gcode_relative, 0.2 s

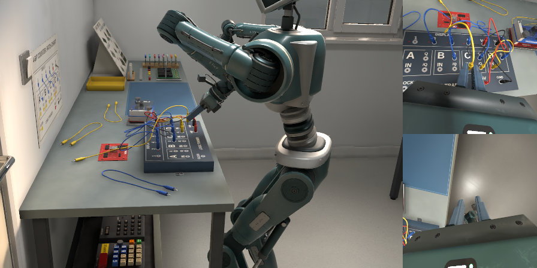R 387 -431 186, 13 -10 -99, -57 -82 1, 26. L 338 43 123, 68 20 -70, 27 -96 0, 9. Base. Camera -238 1402 628, 34 -87 -36, -93 -38 4

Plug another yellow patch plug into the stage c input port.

T2 G91 G1 X9.2 Y1.9 Z-22.8 A-0.1 B-0.1 C-0.3 S0.3
